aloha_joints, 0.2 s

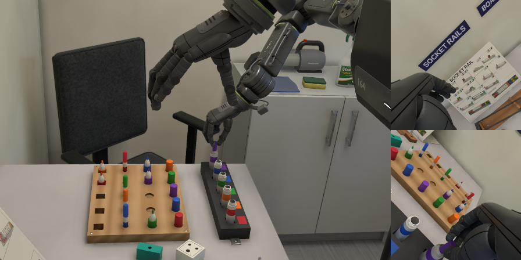R joints 28 88 -76 128 4 -37 81, 364 -331 113, 5 -2 -100, 99 10 5, 5, tips 13 31 105, 20 49 105, 5 49 106, -8 34 54, -18 33 48. L joints -24 132 34 107 101 -54 46, 529 265 486, 0 0 -100, -100 0 0, 81, tips 13 10 103, 18 -89 104, 3 -90 105, -11 -90 102, -24 -88 86. Torso joints 837. Base. Camera 621 836 720, -15 -89 -43, -99 13 7
[-0.415, 2.298, 0.595, 1.871, 1.766, -0.938, 0.797, 1.00, 0.013, 0.010, 0.103, 0.018, -0.089, 0.104, 0.003, -0.090, 0.105, -0.011, -0.090, 0.102, -0.024, -0.088, 0.086, 0.486, 1.528, -1.324, 2.230, 0.065, -0.652, 1.418, 0.07, 0.013, 0.031, 0.105, 0.020, 0.049, 0.105, 0.005, 0.049, 0.106, -0.008, 0.034, 0.054, -0.018, 0.033, 0.048, 0.837, 0.000, 0.000, 0.000]

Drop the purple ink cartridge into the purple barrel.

[-0.414, 2.297, 0.594, 1.873, 1.766, -0.939, 0.797, 1.00, 0.013, 0.010, 0.103, 0.018, -0.089, 0.104, 0.003, -0.090, 0.105, -0.011, -0.090, 0.102, -0.024, -0.088, 0.086, 0.461, 1.495, -1.336, 2.195, -0.008, -0.649, 1.464, 0.02, 0.013, 0.032, 0.105, 0.019, 0.047, 0.105, 0.005, 0.047, 0.105, -0.008, 0.034, 0.053, -0.018, 0.033, 0.048, 0.837, 0.000, 0.000, 0.000]
